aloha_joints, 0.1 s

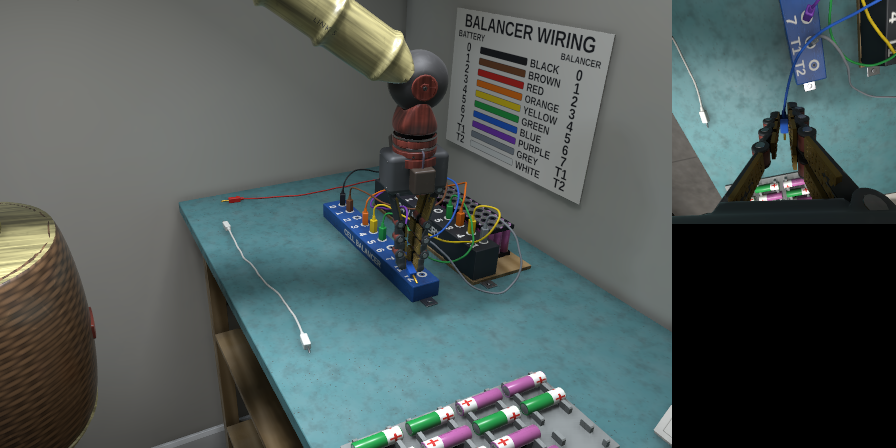R joints 19 23 51 51 1 55 82, 679 -218 119, 1 0 -100, 98 -19 1, 10. Torso joints 301. Base. Camera 239 -877 576, 38 81 -45, 90 -43 0
[0.331, 0.396, 0.894, 0.885, 0.013, 0.952, 1.428, 0.08, 0.301, 0.000, 0.000, 0.000]

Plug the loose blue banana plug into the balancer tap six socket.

[0.432, 0.396, 0.855, 0.878, 0.314, 1.054, 1.301, 0.00, 0.301, 0.000, 0.000, 0.000]
